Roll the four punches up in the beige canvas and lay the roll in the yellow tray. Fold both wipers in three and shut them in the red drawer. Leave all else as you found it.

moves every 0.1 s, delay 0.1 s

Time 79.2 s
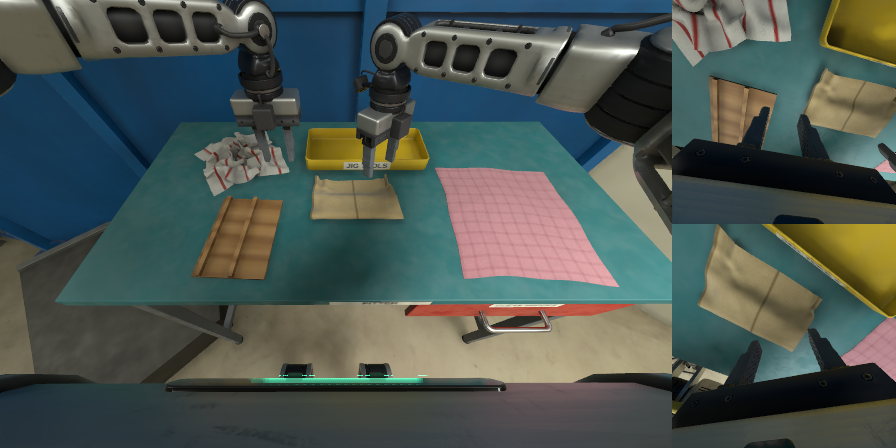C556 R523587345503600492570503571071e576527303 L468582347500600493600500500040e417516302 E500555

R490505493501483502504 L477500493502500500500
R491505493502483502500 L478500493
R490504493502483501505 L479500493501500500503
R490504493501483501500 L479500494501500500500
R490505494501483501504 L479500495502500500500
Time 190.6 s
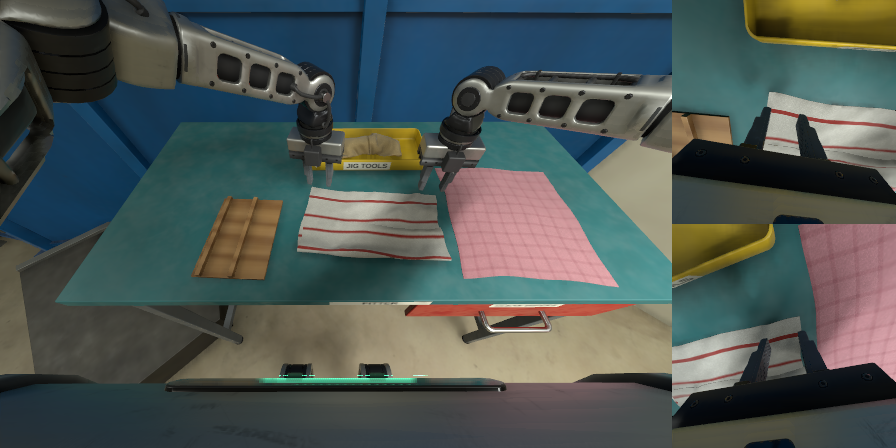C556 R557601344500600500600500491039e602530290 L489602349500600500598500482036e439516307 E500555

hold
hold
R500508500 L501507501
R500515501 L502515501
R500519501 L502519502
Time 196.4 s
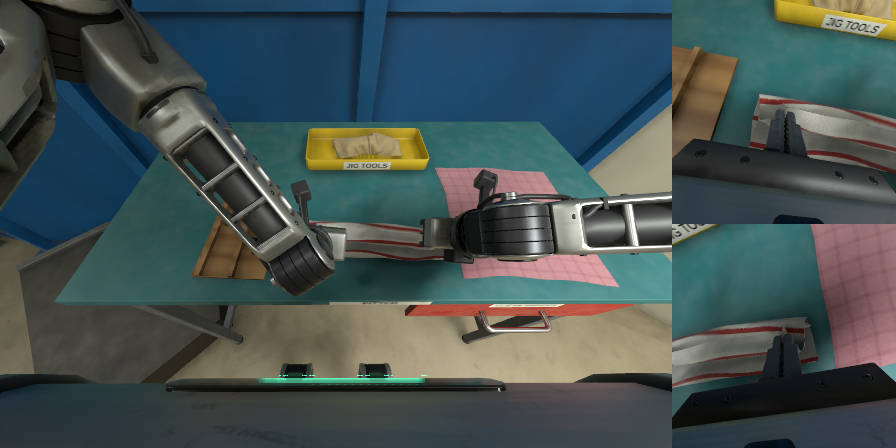C556 R549603310500587549600502496003e617535272 L489603316500573569599509490003e447511306 E500555

R498496502497484491500e496490507 L502496502495514513500
R498496502497483491500e498490505 L501496502496514512500
R499496502497483491500e498492504 L502496502496515512500
R498497502498483492500e498492505 L502496502495515512500
R498497502498483492500 L502497502495515511500
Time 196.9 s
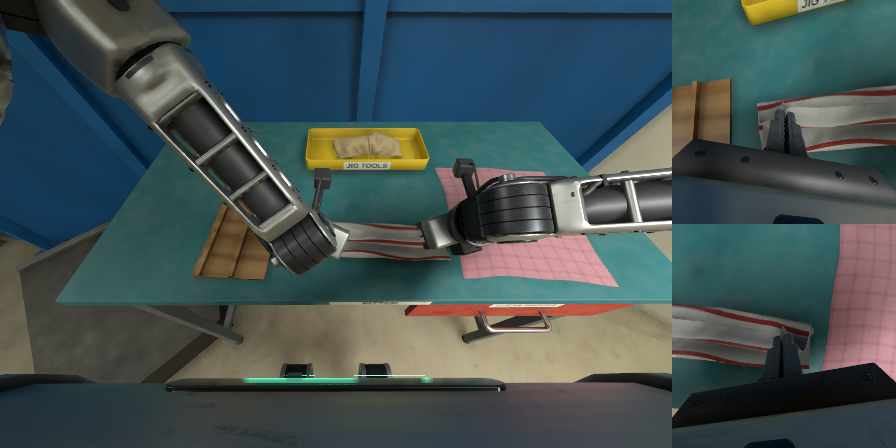C556 R548601311500589545596487526003e616531274 L490601317500578563589529464003e449502303 E500555

R499497502497483492500 L501497502495515511500
R499497502497483492500 L501497501496515511500e499490495
R498497501497483492500 L502497501496515510500e493495498
R498497501497483492500 L502497502495515510500e489499500
R499497501497483493500 L501497502495516510500e489500501
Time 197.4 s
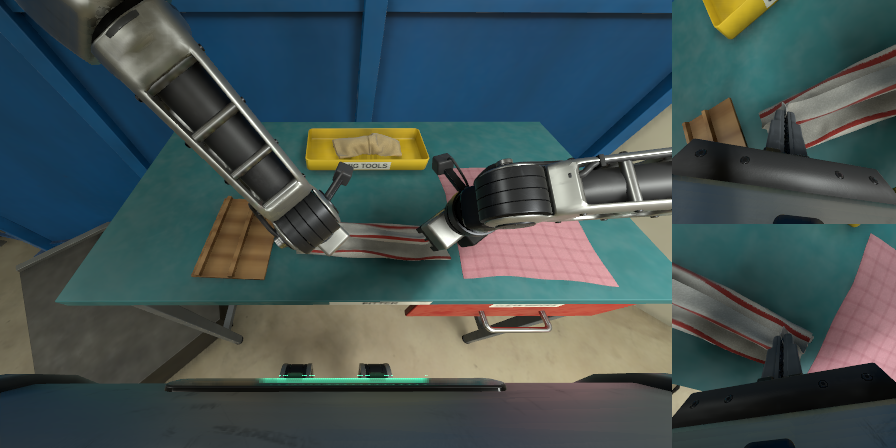C556 R547599312500592540580476555003e614527276 L491599318501583556568541439003e448496300 E500555

R499498501497483493500 L501498501496516510500
R499498501498483493500 L501498500496516510500e493500500
R499499501497482493500 L501499501495516510500e491503501
R499499501497482493500 L500499501495517509500
R500499500497483493500 L500499500496517509500
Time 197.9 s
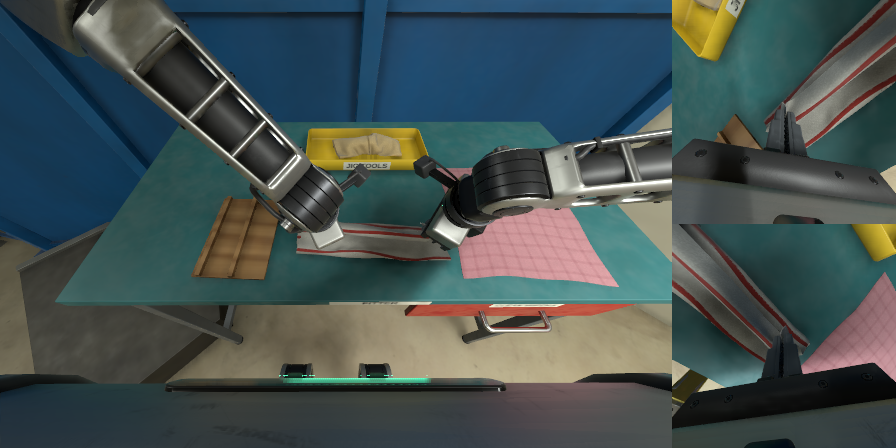C556 R546598313500594535554470579003e613523278 L491598318500587549539545419003e444496300 E500555

R500499500497483494500 L501499500496517508500e494500500
R500499500497482494500 L501499500495517508500
R499499500497482494500e498491502 L500500500495517508500
R500500499498482494500 L500500500496517508500
R500500499498482494500 L500500499496517508500e495501501
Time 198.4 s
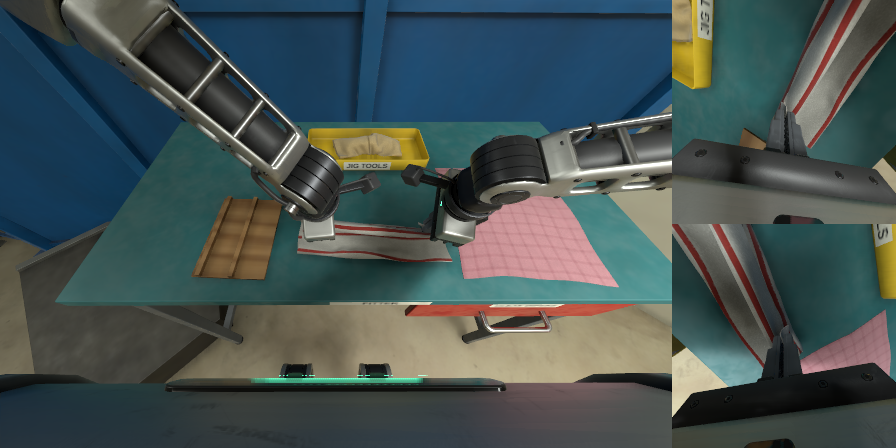C556 R546598313500595530522471593003e611520279 L492598318501591541504541409003e442495299 E500555

R500501499497482495500 L499500499496517507500e488508504
R500501499497482495500 L499501499495517507500
R500501499497483495500 L499501500496516507500
R501500499498489497500 L500501500497511504500
R501500500
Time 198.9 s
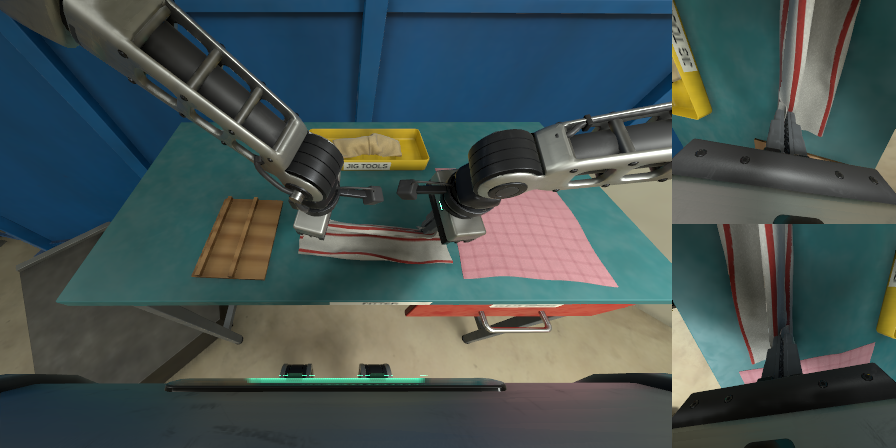C556 R546598312500597525488475596003e610518280 L492598318500594534471533410003e440496300 E500555

hold
hold
hold
R501501500500499506500 L499501500499502493500e478510502
R501502500500497513500 L499501500497504486500e456520502
R501501500500495517500 L498501499497504483500e447526500
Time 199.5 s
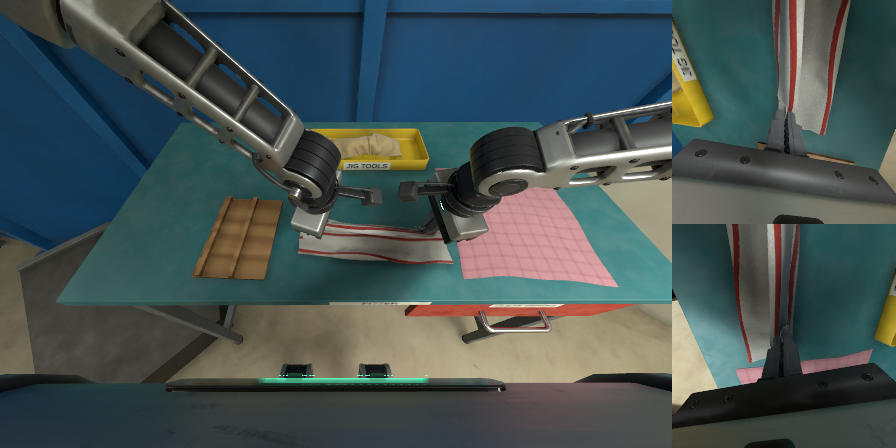C556 R546598312496597525485475596003e611518278 L492598318505595532467532411003e436498300 E500555

R501501500500495518500 L498501500497505483500e449527496
R502501500500495518500 L499501500496505483500
R502501499499496517500e516517469 L499501500496505483500e457525489
R502500499499496517500 L499500500496505482500e458528486
R501500500501495516500 L498500500497506483500e463528485
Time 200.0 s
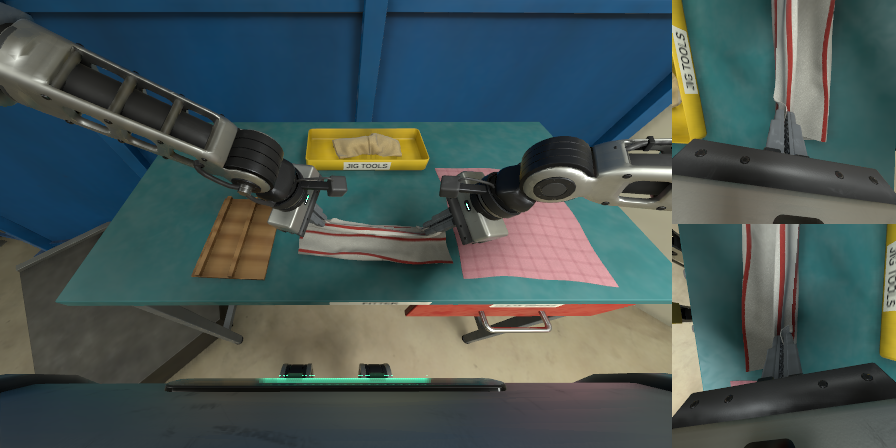C556 R546599312464591523485471594003e622525261 L491599318536590523469535412003e411511298 E500555

R501499501504491512500 L499499501501509488500e475519488
R501500500507488506500 L499500500504513494500e485510492
R502500500509487504500 L500500499506516497500e492508495
R501500499509486503500 L499501499506517497500e492511495
R501501499509486503500 L499501499506517497500
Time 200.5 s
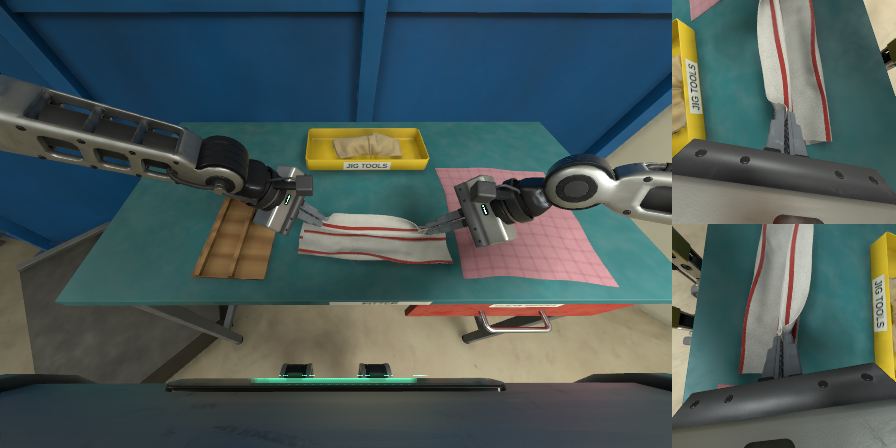C556 R547599312444580521475460588003e625529253 L491599318556581515459543419003e399520293 E500555

R501501499509486503500 L499501499506517497500
R501501499509486503500 L499500499507517497500
R501500499508487503500 L499500499506516497500
R500500499505492502500 L499501499504510498500
hold
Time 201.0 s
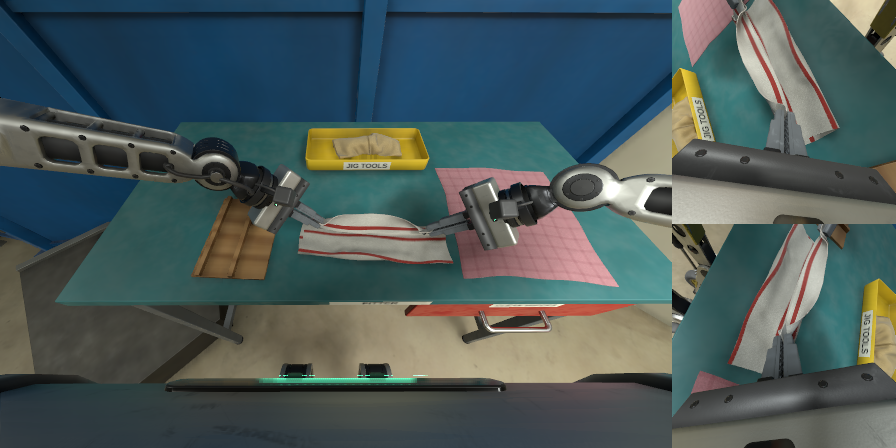C556 R547599312435574518458445572003e626531251 L490599317564577506441554440003e395525290 E500555

R500500500501499500500
hold
hold
R501501499504495499500 L499501499504506500500
R501502498508490498500 L499501498507513500500
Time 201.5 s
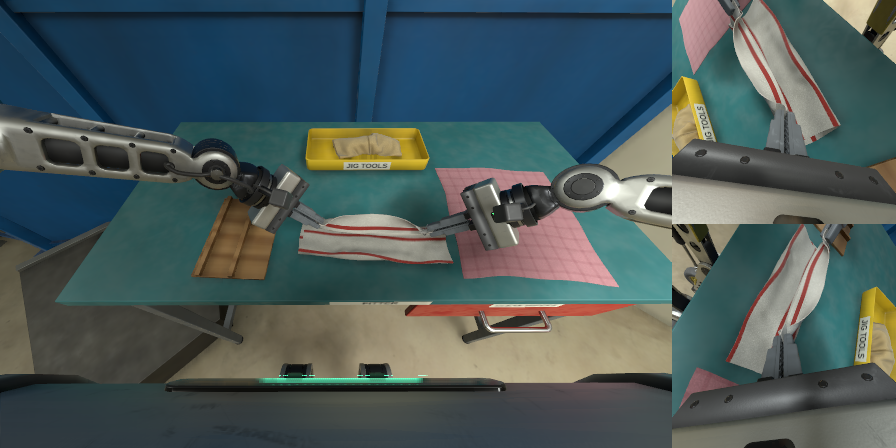C556 R547599312434573518456443570003e626531250 L490599317565576505439555443003e394526290 E500555

R501502498509488497500 L498502498509515501500
R502502498509488497500 L498502499509515500500
R502502498510488498500 L498502499509515500500
R501502498510488498500 L498502498509515500500
R501501499510488498500 L499502498509515500500
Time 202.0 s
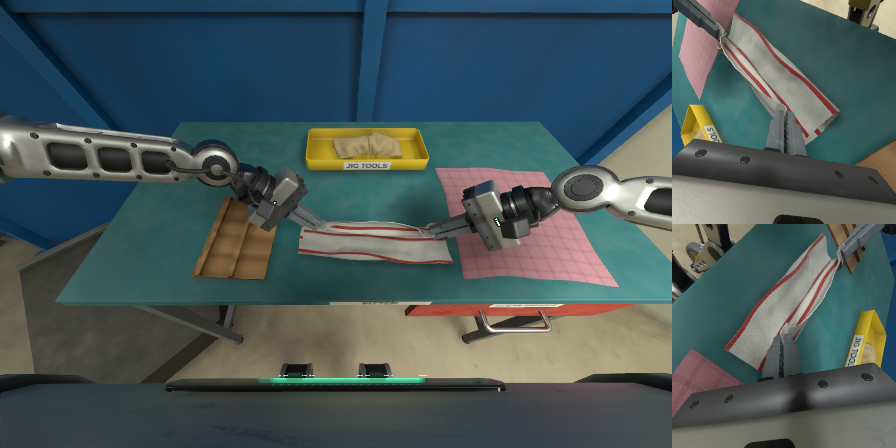C556 R548600310434573516441436549003e626532250 L489600316565576500428562469003e393531289 E500555

R502502498509488497500 L498502498509515500500
R502502498509488497500 L498501498509515500500e500501500
R502502498509489498500 L498502498509514500500
R501501499506493499500 L499501499506509500500
hold
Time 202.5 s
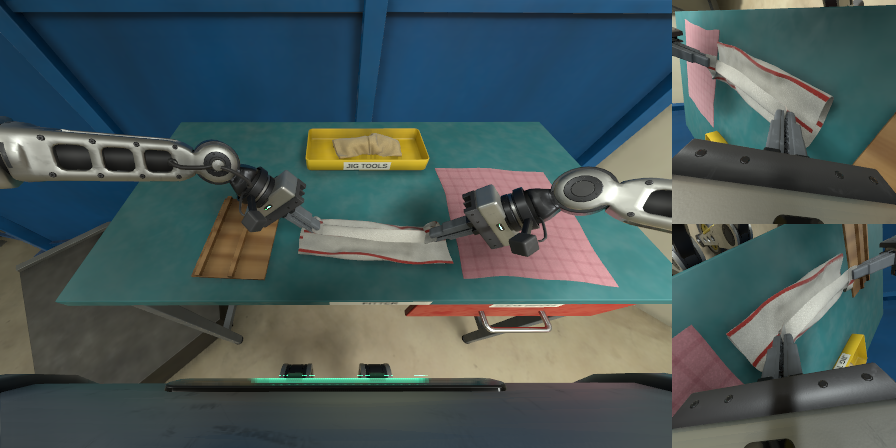C556 R549601310434573514430432524003e626532249 L489601315565576495424565500003e393533289 E500555

hold
hold
hold
R500503493500497499500 L500503493500501500500
R500506487501494499500 L500506487501501500500
R501507488501495500500 L500507488501501500500
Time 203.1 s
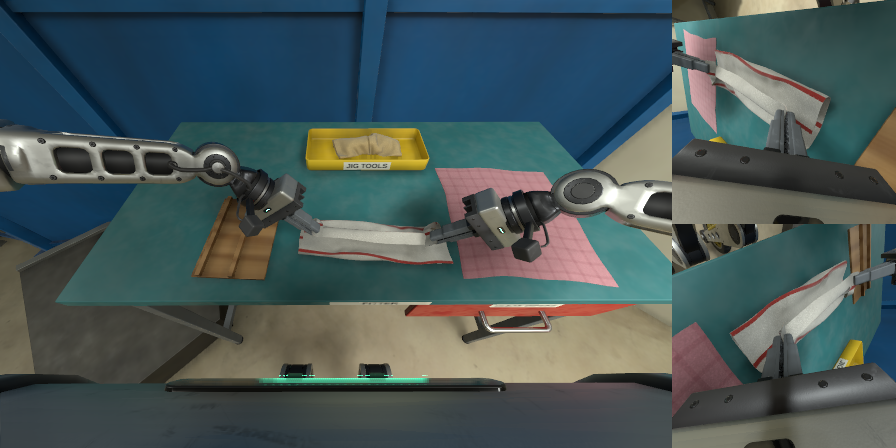C556 R549602308434574513429433520003e626532249 L489601314565576494424565504003e392533288 E500555

R500506492 L500506493
R500506495 L499507496
R500506496 L499506497
L500504498
hold
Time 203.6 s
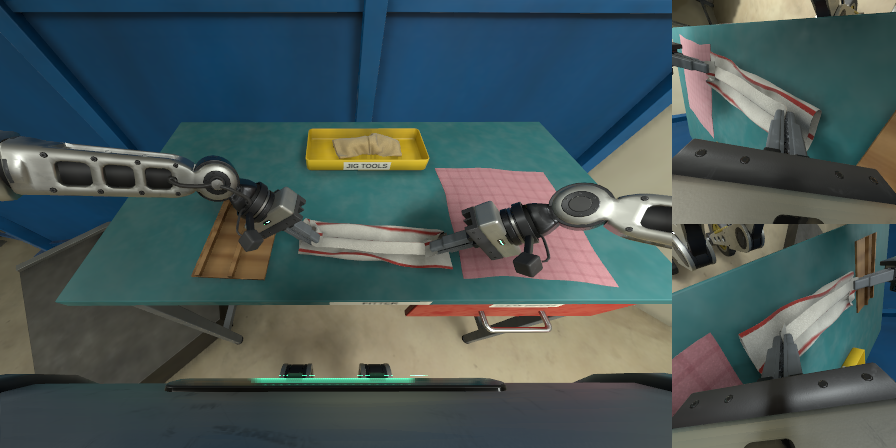C556 R549605304433574511428432516003e627533248 L488605310565576494424565505003e392535288 E500555

R500500500
hold
R500500500500500500514 L500500499500500500513
R500501499 L499500499
R502501498 L498501498500500500506
R507501497 L493501498
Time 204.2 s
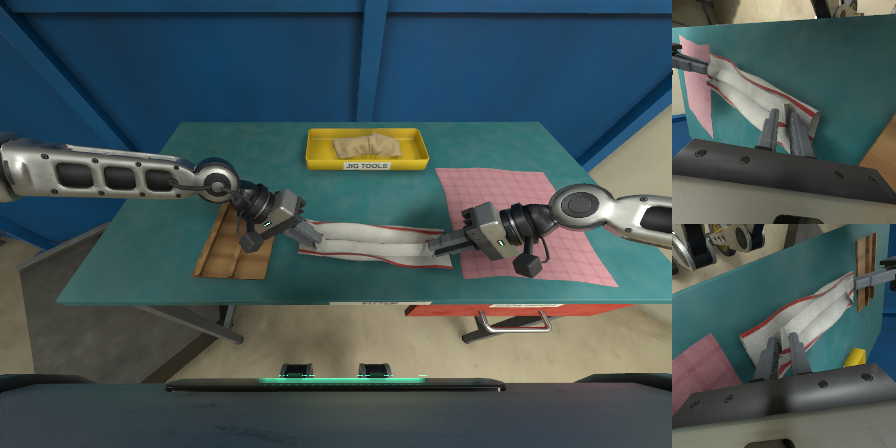C556 R549605304433574511428432516017e627533248 L488606310565576494424565505016e392535288 E500555

R511501497 L489501497
R514501497 L486501497
R514501497500500500503 L486501497
R515499498 L486499499
R515497499 L485496500500500500503
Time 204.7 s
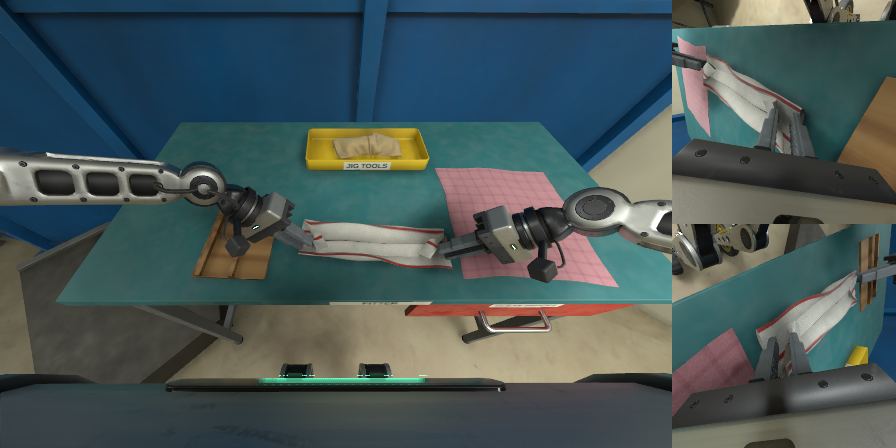C556 R555606302433574511428432516020e627533243 L483606308565576494424565505017e387535283 E500555

R515495500 L485495500
R514493500499500499504 L485493500500499501503
R513485501496503495500 L487485501498496505500
R511475503493506491503e500498496 L490475502496491510503e498476498
R510470503491508489500e500497498 L491470502496489512500e501471501
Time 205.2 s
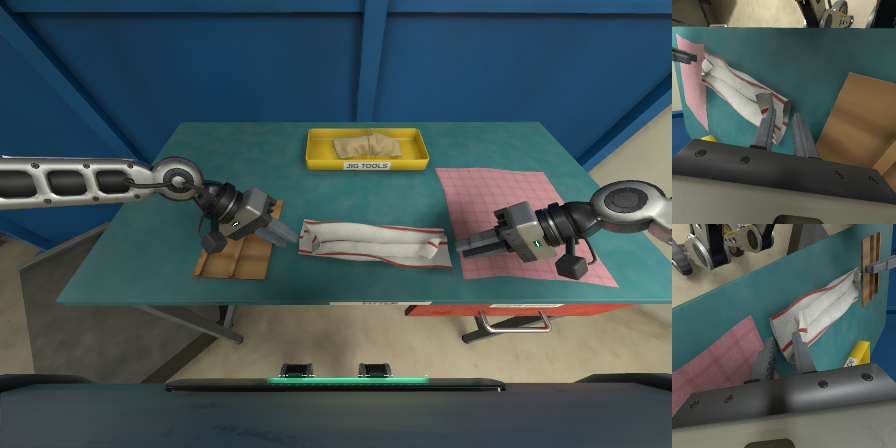C556 R562602302436576510427435519024e628532237 L475602308563578495422563503023e382533277 E500555

R509469503491508489504 L491469502496489512504
R509469502491508489500 L491469502495489512500
R508471502491507490500 L491471502495490512500
R505482502494504494500 L495482501497494507500
R502494501498502498500
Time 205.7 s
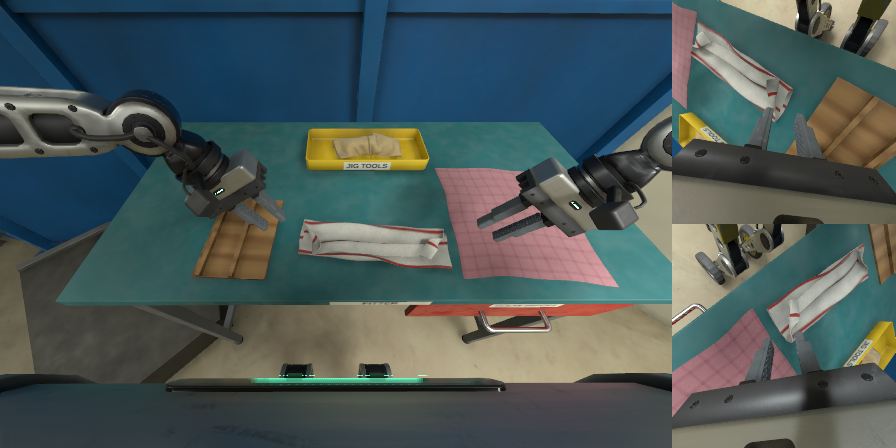C556 R567587303451587506420453537031e628530238 L470587309546589499413546483030e383520278 E500555

L500500500
R500500500500500500500 L500500500500500500500
hold
hold
R491506500498503495503 L508506499500498505503
R482512500497506489507 L515511498499497510505
